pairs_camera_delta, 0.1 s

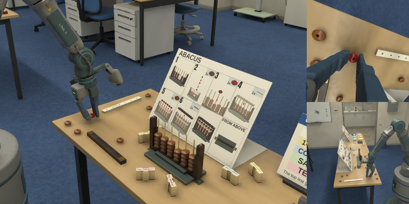R -228 46 1424, 11 84 54, 76 -42 50, 23. Base. Camera 709, 1 -89 -45

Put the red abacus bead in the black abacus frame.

position x=+29 y=-12 z=-36 rotation rx=-0.1 ry=+0.0 rz=+0.1 grip=-11 | base forward=+0 left=+0 turn_left=+0.0
